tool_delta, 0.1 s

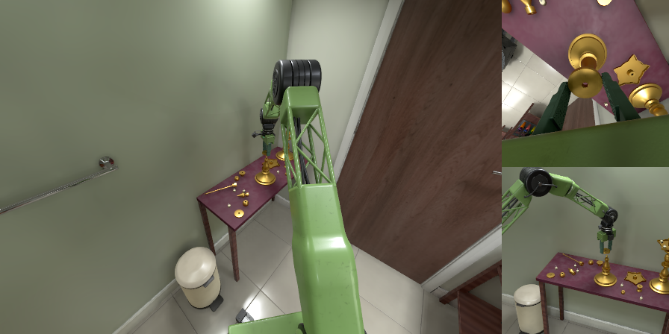R 100 582 975, 0 100 0, -30 0 96, 55. Base. Head -9 35. Camera 1504, 0 58 81, 100 0 0

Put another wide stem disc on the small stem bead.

R495507510500500500490 E501500
